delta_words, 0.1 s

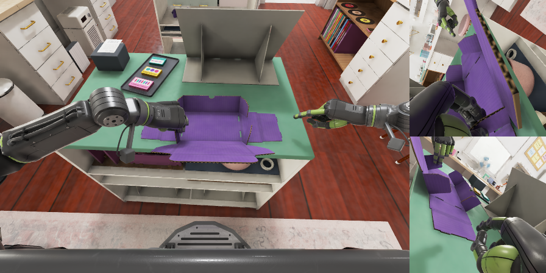R 355 462 367, -38 90 21, -78 -43 44, 0, tips 32 78 94, 29 110 121, 5 40 64, -10 38 59, -22 37 54. L -90 440 341, 0 90 44, -99 6 -11, 0, tips 16 -40 124, 25 -52 125, 7 -52 125, -10 -42 56, -22 -42 51. Base. Head 0 55. Camera 1228, 0 82 57, 100 0 0

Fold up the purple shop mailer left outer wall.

R right 0t500500500i500499500m500500500r500500500l501500500 L right 2 up 1 away 12 cw 2t505463479i494518490m497519488r500500500l501501501 B500500500
